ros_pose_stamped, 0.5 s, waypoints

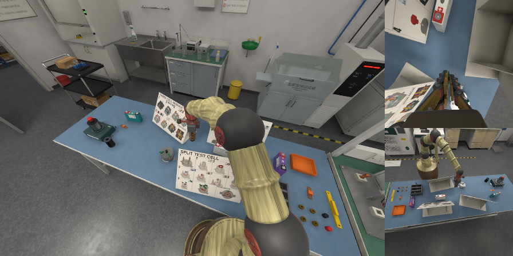R 580 333 200, 0 -1 -100, -99 -16 0, 3. Base. Camera 55 214 921, 65 15 -75, 22 -97 0
pose: {position: {x: 0.5801, y: 0.3326, z: 0.2002}, orientation: {x: 0.762, y: -0.648, z: 0.006, w: 0.004}}
gripper: {position: 0.0032}
base: {forward: 0.0000, left: 0.0000, turn_left: 0.000}

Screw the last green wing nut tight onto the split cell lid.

pose: {position: {x: 0.5538, y: 0.4928, z: 0.1570}, orientation: {x: 0.823, y: -0.567, z: 0.005, w: -0.001}}
gripper: {position: 0.0000}
